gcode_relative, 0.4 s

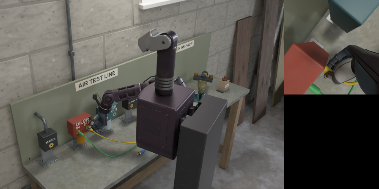R 539 -202 137, 34 77 -53, -7 -55 -83, 9, tips 12 27 104, 18 49 106, 3 48 106, -10 44 103, -23 41 92. Base. Camera -323 861 1096, 41 -77 -48, -87 -48 3

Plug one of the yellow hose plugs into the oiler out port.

G91 G1 X-0.2 Y0.2 Z-0.5 A0.0 B0.0 C0.0 S20.5
M100 (thumb) -8.3 -55.1 35.1
M100 (index) 2.1 37.8 16.1
M100 (middle) -1.5 26.6 8.6
M100 (ring) -1.1 19.5 3.4
M100 (little) 0.2 17.6 0.2
M100 (base) 0.4 0.0 0.0
